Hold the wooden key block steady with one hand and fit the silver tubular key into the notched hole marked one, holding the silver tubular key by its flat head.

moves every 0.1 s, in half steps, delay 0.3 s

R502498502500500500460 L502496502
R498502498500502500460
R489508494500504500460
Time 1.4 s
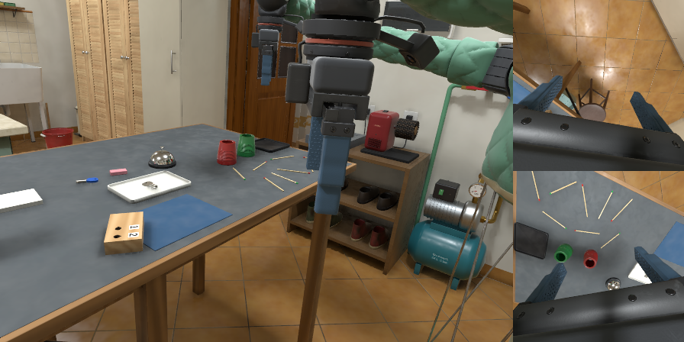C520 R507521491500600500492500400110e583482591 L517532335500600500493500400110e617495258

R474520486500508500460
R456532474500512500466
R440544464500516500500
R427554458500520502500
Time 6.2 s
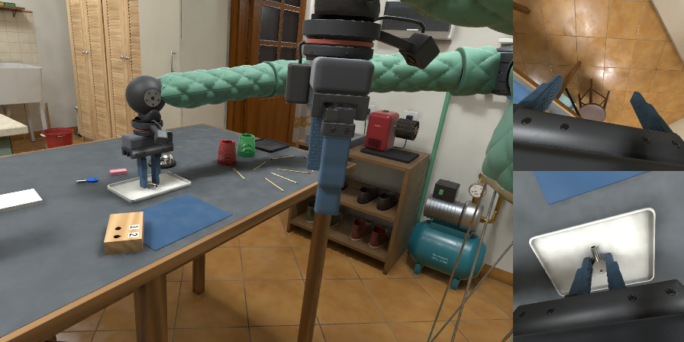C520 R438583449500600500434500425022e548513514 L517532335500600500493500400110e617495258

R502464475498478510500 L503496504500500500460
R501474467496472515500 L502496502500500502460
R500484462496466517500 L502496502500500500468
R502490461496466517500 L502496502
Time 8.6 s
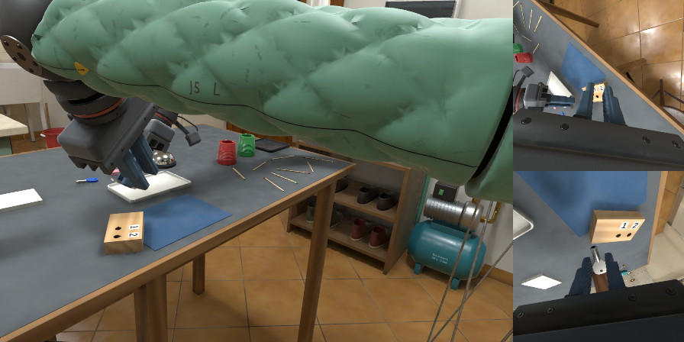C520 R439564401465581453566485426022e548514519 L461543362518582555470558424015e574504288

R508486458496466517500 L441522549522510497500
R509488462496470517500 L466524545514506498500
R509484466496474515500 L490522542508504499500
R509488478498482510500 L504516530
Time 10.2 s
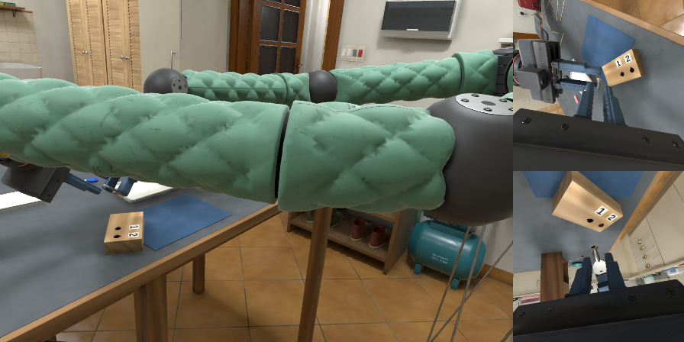C520 R442560385473570434593500462022e549524510 L439554379529563572465577446015e551517325

hold
L505496503
L507500507e487500536
L510502511501496504500e491504520
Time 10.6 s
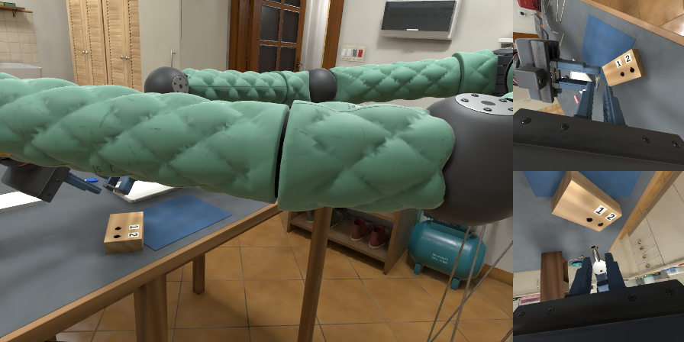C520 R442560385473570434593500462022e549522511 L439553379529563572465577446015e551517325

L515506516
L517510520501496504500
L513512520501496504500
L506506511
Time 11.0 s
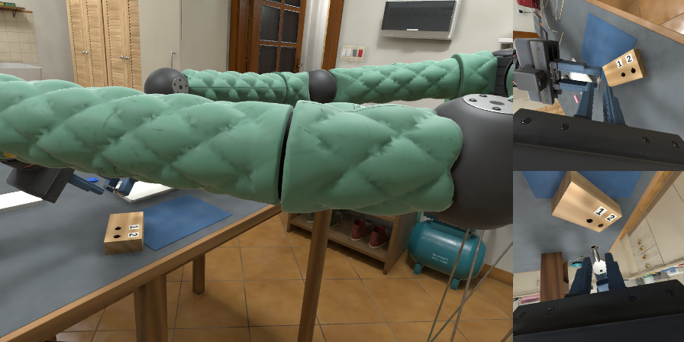C520 R442560385473570434593500462022e548523511 L440554381527564572465576446015e552516322

L505502507
hold
hold
L504494499500500500485
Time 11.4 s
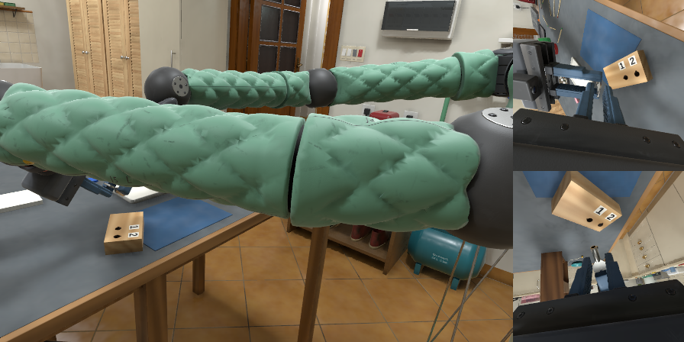C520 R442560385473570434593500462022e549523511 L441557384525564573464576446015e554519319

hold
hold
hold
hold
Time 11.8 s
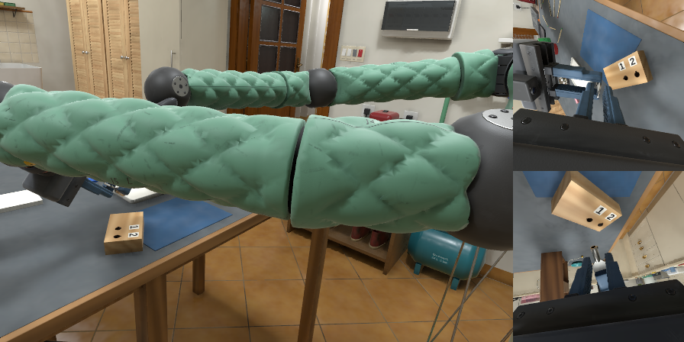C520 R442560385473570434593500462022e549522511 L442557384525564573464576446015e554519319

hold
R502496502500500500510
hold
hold
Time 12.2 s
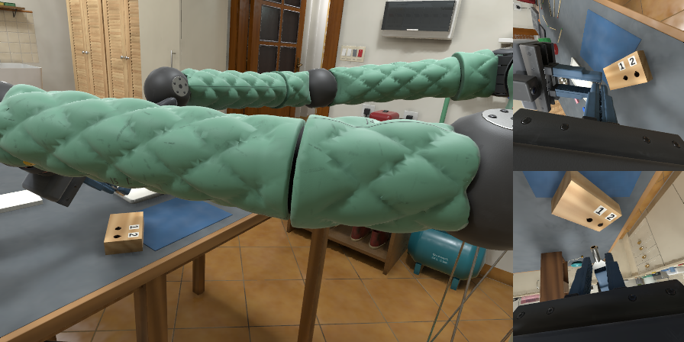C520 R442560385474570434593500462022e549523511 L442557384525564573464576446001e554519319

hold
R505492505500500500518
R507486509
R511482517500502502540 L503496504498498500500
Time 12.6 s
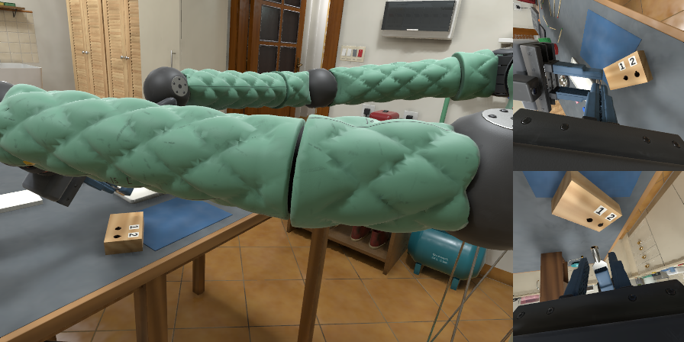C520 R442560385474571434593499462032e549523511 L442557384525564573464576446001e554519319

R513480520500506502540 L503496504498494498500
R513482522500514500539 L503496504495488495500
R515490518500520500500 L503498504493482493500
R514504510500526502500 L501498504491476491500
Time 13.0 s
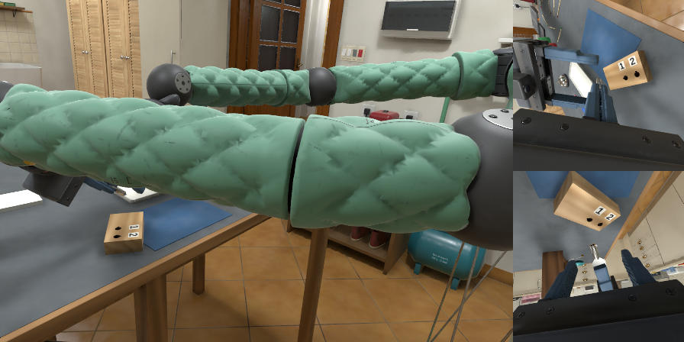C520 R443558387473571435592500462082e549522513 L441557384524564573465576445001e554519319

R513514506500532502500 L501500504490468487500
R514518500498534502500e497490492 L501500504488466488500e500494498
R514522502498536502500 L501500504488466488500
R513520504500536502500 L499496504488466488500
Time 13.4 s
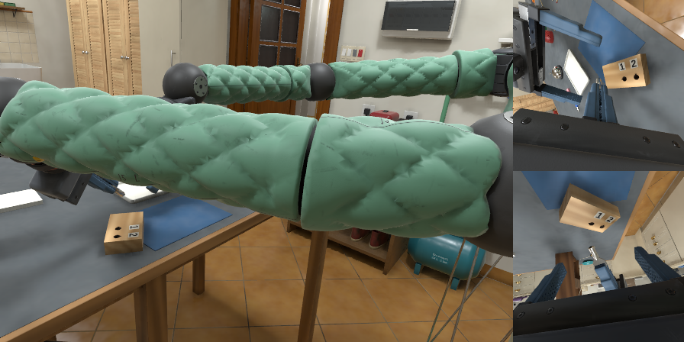C520 R445558390462570440585501447110e549519520 L441557384517567572478574437001e556519315

R515522504500536502500 L499500504488464486500
R514520502498534502500 L501500506488466488500
R514524502498536500500e498516470 L501500504488466488500
R514522502500536500500 L500498502488466488500
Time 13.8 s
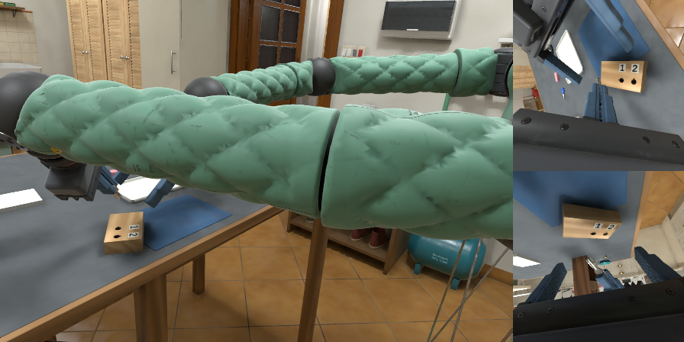C520 R448563390447569451569502427110e549515522 L441558385506572569503569428001e559516309

R516520502500536502500 L501500504488466486500e494482511
R515520504500534502500 L500500502488466488500
R513516504498530502500 L500498502488466488500
R510512502498524502500 L502498502486466486500
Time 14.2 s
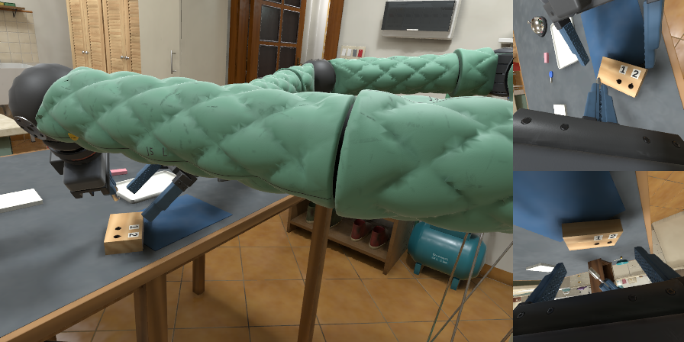C520 R450568391435569467547502412110e549516520 L440559385497577563528561426001e561513305

R508506503500516502500 L503498504486466486500
R506502501 L503500504488466488500
R504500501500502500500 L502500502488466488500
L502500502488466488500e481484525
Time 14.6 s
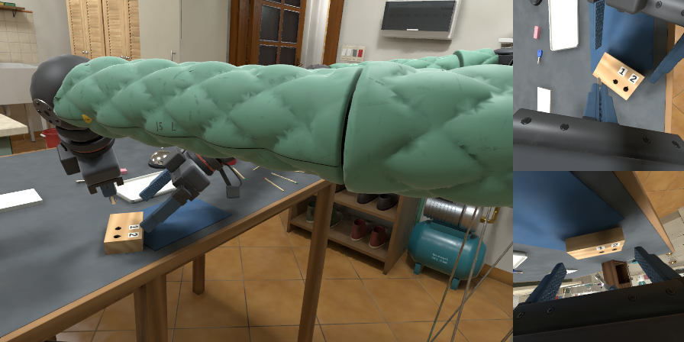C520 R452572391429567479529501404110e549520516 L440560386491583554552551431001e562507304

L503498504488466488500
L504498501488466486500
L504498501486468486500
R504496501 L504500501486466486500
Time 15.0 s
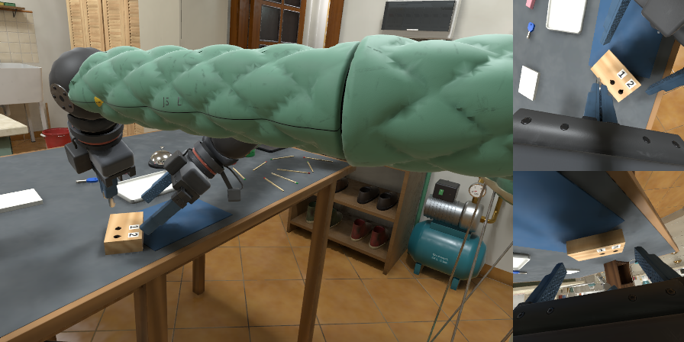C520 R452573391429567481527502404110e549521515 L440561386486589544572539443001e561502304

L504500501488466488500e479488535
L504498501488466488500
L504498501488466488500
R502496502 L506498501486466488500
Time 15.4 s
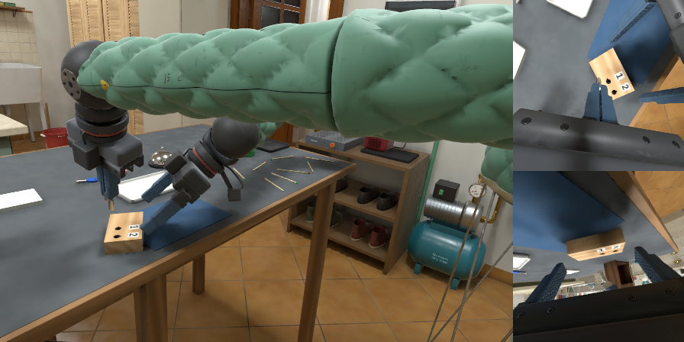C520 R453573391429567481527502404110e549521515 L440561386486594533588527460001e560497307

L507500503486466486500
L507500503488468486500e473494550
L504498501488466488500
L504496501486466488500
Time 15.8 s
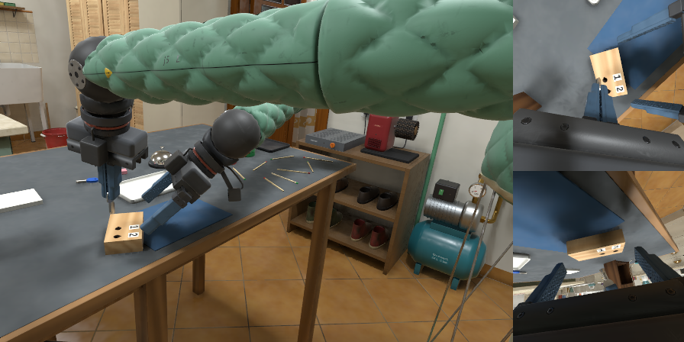C520 R452573391429567481527502404110e549521515 L440562386489597521597515482001e558492311

L506496501486466486500
L507498503488468488500
L506498501490472489500
L506498501491478491500e478508546
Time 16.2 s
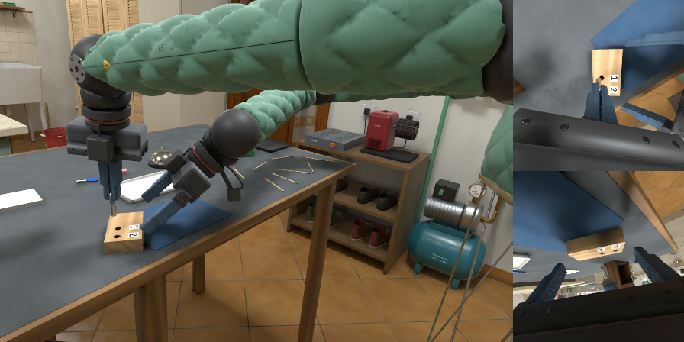C520 R452572391429567481527502404110e549521515 L441563386495599510600504505001e555489317

L505496503493484495500
L505496503497492496500
hold
L504496501500500500500
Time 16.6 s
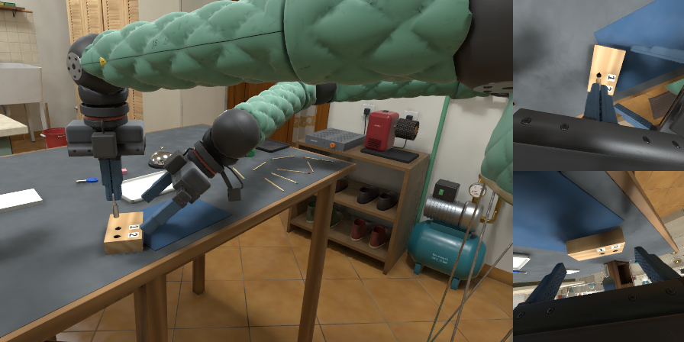C520 R452573391429567481527502404110e549521514 L442563386501600503597498524001e552487323

L502496502
hold
hold
hold
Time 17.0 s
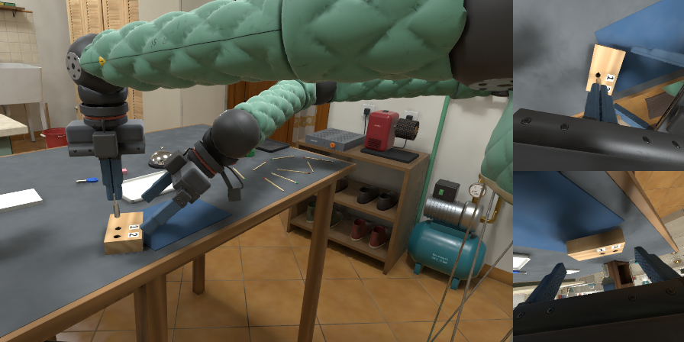C520 R452573391429567481527502404110e549521514 L442563386502600503596497526001e552487324

L505494503
R502498502 L507492503
hold
R502496502
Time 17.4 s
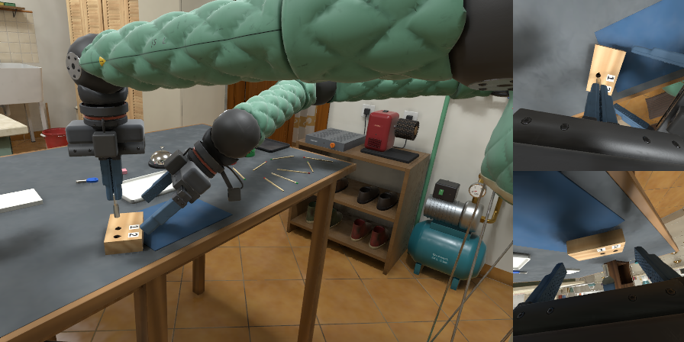C520 R452573391429567481527502404110e549521515 L442563386502600503596497526001e552487324

hold
hold
R500502502 L502500502
R496508501 L500508502
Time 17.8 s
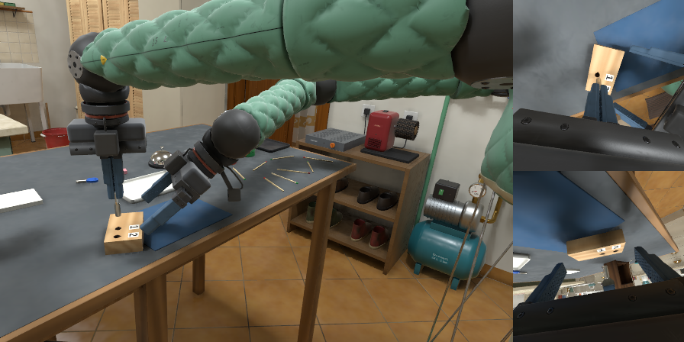C520 R452573391429567481527502404110e549521514 L442563386502600503596497526001e552486323

R490520499 L500516500
R484528498e499522466 L500522500
R484528500500502500500e499518466 L502518502
R490518501 L502508502
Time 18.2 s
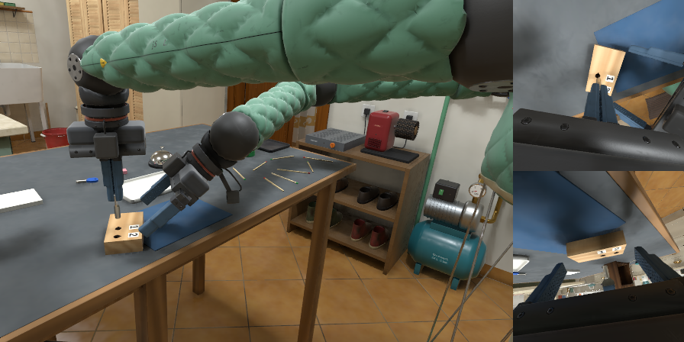C520 R452574391429567481527502404110e549522514 L442564386502600503596497526001e552487324

R498510502 L502500502
R502502502
hold
R502496502500500500480
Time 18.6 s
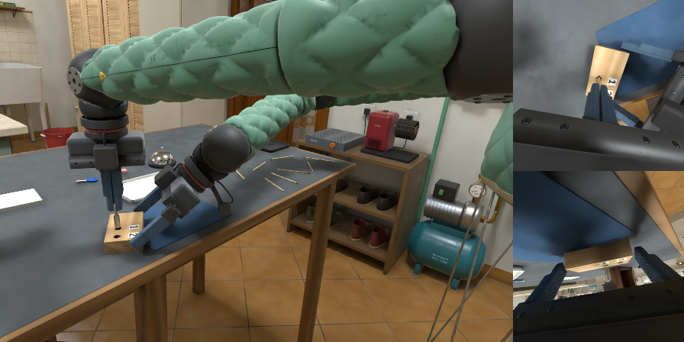C520 R448580390429568482526502404110e549524511 L442568386502600503596497526001e551489324

hold
hold
hold
hold
